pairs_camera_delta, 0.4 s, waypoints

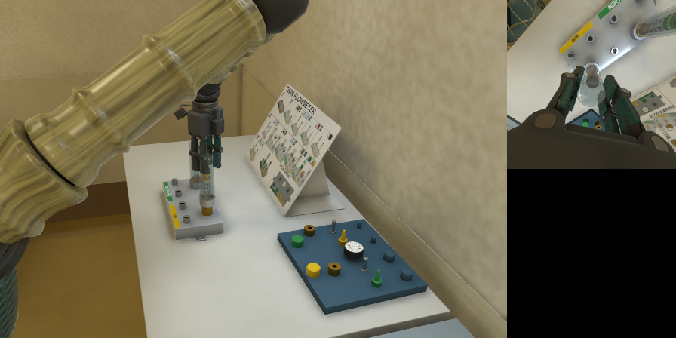R -123 -17 1247, -3 89 45, 60 -35 72, 35. Base. Camera 743, 3 -89 -45

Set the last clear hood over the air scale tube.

position x=-1 y=+5 z=+3 grip=-6
